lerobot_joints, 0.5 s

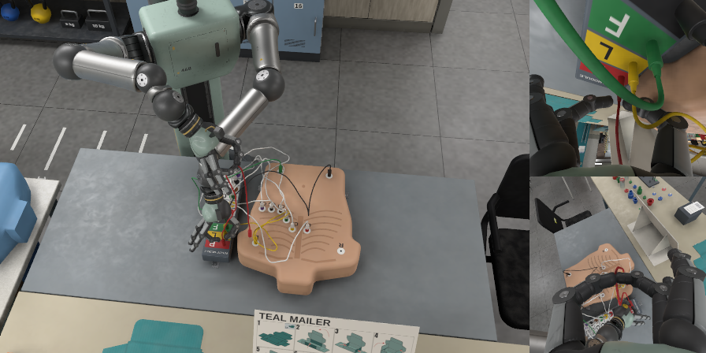R joints 134 30 -113 79 -44 27 -149, 719 -71 495, 54 52 -67, 64 -76 -8, 0, tips 0 -10 129, 23 77 145, 0 4 132, -23 78 145. L joints 95 -11 -112 63 -59 -14 71, 668 -132 75, 51 -7 -86, 9 100 -3, 12, tips 0 16 129, 23 -100 131, 0 -14 130, -23 -101 131. Torso joints 680. Base. Camera 1515 -292 1571, -56 21 -81, 37 93 -2
{"right_j1.pos": 134.1, "right_j2.pos": 29.6, "right_j3.pos": -113.0, "right_j4.pos": 78.6, "right_j5.pos": -44.4, "right_j6.pos": 27.1, "right_j7.pos": -149.1, "right_grip.pos": 0, "right_thumb_x.pos": 0.0, "right_thumb_y.pos": -10.3, "right_thumb_z.pos": 129.1, "right_index_x.pos": 23.0, "right_index_y.pos": 77.3, "right_index_z.pos": 145.4, "right_middle_x.pos": 0.0, "right_middle_y.pos": 3.6, "right_middle_z.pos": 131.7, "right_ring_x.pos": -23.0, "right_ring_y.pos": 77.8, "right_ring_z.pos": 145.3, "left_j1.pos": 95.0, "left_j2.pos": -11.1, "left_j3.pos": -112.5, "left_j4.pos": 63.0, "left_j5.pos": -59.4, "left_j6.pos": -14.0, "left_j7.pos": 71.0, "left_grip.pos": 9, "left_thumb_x.pos": 0.0, "left_thumb_y.pos": 15.6, "left_thumb_z.pos": 129.0, "left_index_x.pos": 23.0, "left_index_y.pos": -99.7, "left_index_z.pos": 131.2, "left_middle_x.pos": 0.0, "left_middle_y.pos": -13.7, "left_middle_z.pos": 130.4, "left_ring_x.pos": -23.0, "left_ring_y.pos": -100.9, "left_ring_z.pos": 130.8, "t1.pos": 679.9, "forward.pos": 0.0, "left.pos": 0.0, "turn_left.pos": 0.0}

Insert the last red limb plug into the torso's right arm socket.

{"right_j1.pos": 134.1, "right_j2.pos": 29.6, "right_j3.pos": -113.0, "right_j4.pos": 78.7, "right_j5.pos": -44.5, "right_j6.pos": 27.0, "right_j7.pos": -149.1, "right_grip.pos": 0, "right_thumb_x.pos": 0.0, "right_thumb_y.pos": 1.5, "right_thumb_z.pos": 120.4, "right_index_x.pos": 23.0, "right_index_y.pos": 77.2, "right_index_z.pos": 145.4, "right_middle_x.pos": 0.0, "right_middle_y.pos": -17.1, "right_middle_z.pos": 115.5, "right_ring_x.pos": -23.0, "right_ring_y.pos": 77.7, "right_ring_z.pos": 145.4, "left_j1.pos": 97.4, "left_j2.pos": -7.5, "left_j3.pos": -110.6, "left_j4.pos": 69.7, "left_j5.pos": -61.3, "left_j6.pos": -14.9, "left_j7.pos": 72.6, "left_grip.pos": 18, "left_thumb_x.pos": 0.0, "left_thumb_y.pos": 20.7, "left_thumb_z.pos": 128.8, "left_index_x.pos": 23.0, "left_index_y.pos": -102.2, "left_index_z.pos": 128.6, "left_middle_x.pos": 0.0, "left_middle_y.pos": -19.1, "left_middle_z.pos": 130.5, "left_ring_x.pos": -23.0, "left_ring_y.pos": -103.1, "left_ring_z.pos": 128.6, "t1.pos": 679.9, "forward.pos": 0.0, "left.pos": 0.1, "turn_left.pos": 0.0}
